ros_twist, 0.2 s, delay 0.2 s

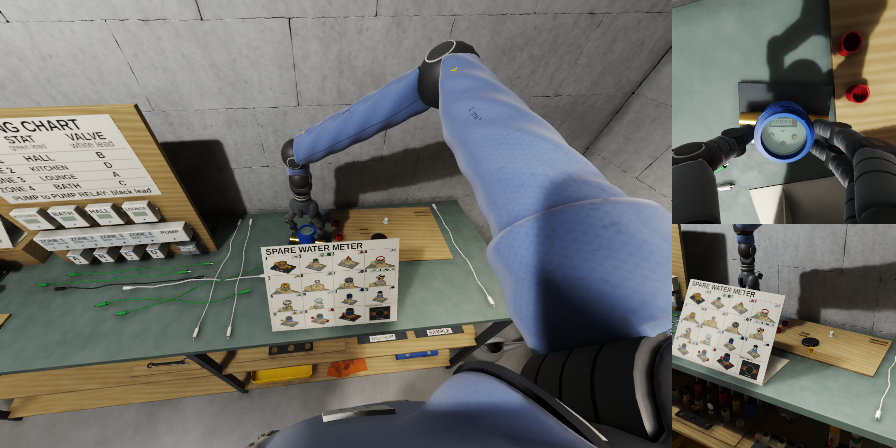R 808 -94 97, 1 0 -100, -44 -90 0, 72, tips 0 -49 176, 15 46 178, -15 45 178. Base. Head -16 46. Camera 137 -27 832, 66 -19 -72, -28 -96 0

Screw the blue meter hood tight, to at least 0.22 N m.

twist: {linear: {x: 0.000, y: 0.000, z: 0.000}, angular: {x: 0.00, y: 0.01, z: -1.92}}
gripper: {position: 0.057}
thumb: {thumb_x: 0.000, thumb_y: 0.000, thumb_z: 0.000}
index: {index_x: 0.000, index_y: 0.000, index_z: 0.000}
middle: {middle_x: 0.000, middle_y: 0.000, middle_z: 0.000}
cmd_vel: {linear: {x: 0.000, y: 0.000}, angular: {z: 0.00}}
head: {pan: 0.00, tilt: 0.00}
